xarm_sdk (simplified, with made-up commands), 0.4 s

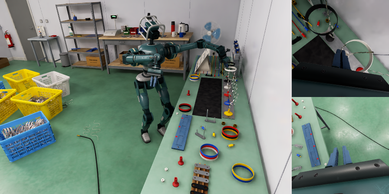R 630 -286 275, 30 -40 -87, -77 -64 2, 15. L 501 580 219, 2 50 -86, 99 -11 -4, 3. Base. Camera 1835 -843 887, -82 33 -47, 41 91 -6
right.set_servo_cartesian([629.6, -285.9, 274.7, 178.4, -29.9, -49.3])
right.set_gripper_position(115)
left.set_servo_cartesian([500.8, 580.5, 218.7, -177.2, -30.2, 82.3])
left.set_gripper_position(25)
base.move(0.0, 0.0, 0.0)

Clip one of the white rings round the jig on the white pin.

right.set_servo_cartesian([629.7, -286.1, 274.5, 178.4, -29.9, -49.4])
left.set_servo_cartesian([498.6, 581.8, 213.1, -177.5, -29.7, 80.9])
left.set_gripper_position(0)
base.move(0.0, 0.2, 0.0)
